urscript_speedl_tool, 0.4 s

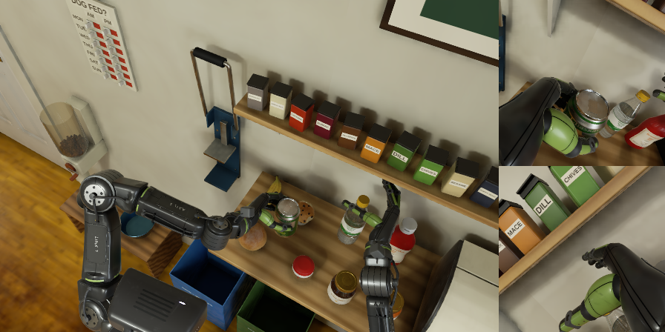R 312 851 551, -41 6 91, 87 -26 41, 96, tips 15 -12 123, 21 106 124, 4 106 125, -13 107 122, -28 104 102. L 118 935 531, 87 48 -4, -5 0 -100, 58, tips 15 -10 124, 21 -83 126, 4 -85 125, -13 -84 122, -27 -80 109. Camera 2226, 1 80 60, 100 -2 0

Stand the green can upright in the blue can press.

speedl(in_tool([0.001, -0.001, 0.000, 0.00, 0.00, 0.00]), a=5) # right
rq_move(0) # right
set_thumb([0.000, 0.000, 0.000]) # right
set_index([0.000, 0.000, 0.000]) # right
set_middle([0.000, 0.000, 0.000]) # right
set_ring([0.000, 0.000, 0.000]) # right
set_little([0.000, 0.000, 0.000]) # right
speedl(in_tool([-0.045, -0.091, -0.144, 0.42, 0.00, -0.23]), a=5) # left
rq_move(139) # left
set_thumb([0.000, 0.000, 0.000]) # left
set_index([0.000, 0.000, 0.000]) # left
set_middle([0.000, 0.000, 0.000]) # left
set_ring([0.000, 0.000, 0.000]) # left
set_little([0.000, 0.000, 0.000]) # left
